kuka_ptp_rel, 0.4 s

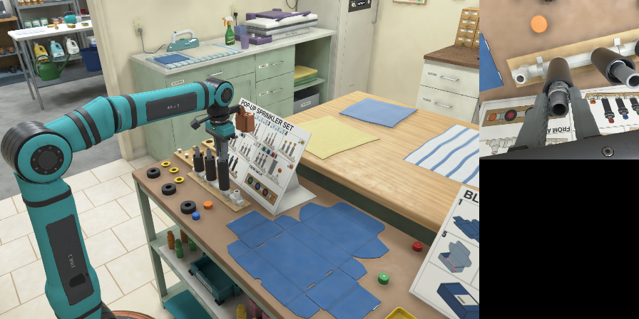R joints 14 -3 99 0 83 8, 614 -140 174, 0 0 -100, 38 92 0, 25. Base. Camera -327 -784 793, 74 45 -49, 50 -87 -4

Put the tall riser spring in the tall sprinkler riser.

PTP_REL {A1 0.00, A2 0.01, A3 0.59, A4 0.00, A5 -0.61, A6 0.00}
GRIP(15.2)
